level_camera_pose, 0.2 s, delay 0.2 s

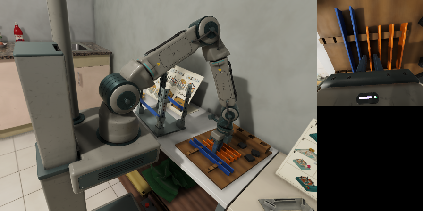R 354 570 667, 0 100 0, 82 0 57, 20. Base. Camera 604, 5 47 88, 99 -11 0
R589643417500600500582500557020 B500500500

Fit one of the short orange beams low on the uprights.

R589643417500600500582500557000
